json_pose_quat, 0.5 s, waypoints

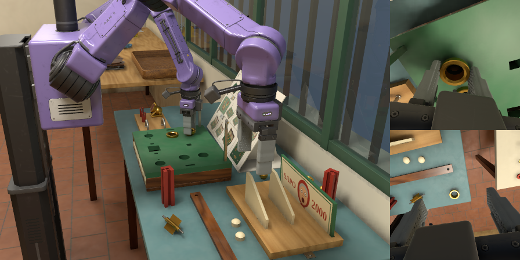R 416 -569 301, 0 0 -100, 0 -100 0, 94. L 440 101 91, 0 0 -100, -48 -88 0, 45. Base. Camera 130 -1231 653, 22 90 -38, 97 -24 0
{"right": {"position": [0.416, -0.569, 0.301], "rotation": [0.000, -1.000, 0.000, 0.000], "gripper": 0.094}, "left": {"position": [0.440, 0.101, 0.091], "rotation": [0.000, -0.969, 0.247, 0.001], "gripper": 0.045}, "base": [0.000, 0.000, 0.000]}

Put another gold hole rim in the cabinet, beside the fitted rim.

{"right": {"position": [0.415, -0.569, 0.301]}, "left": {"position": [0.440, 0.102, 0.080], "gripper": 0.035}}
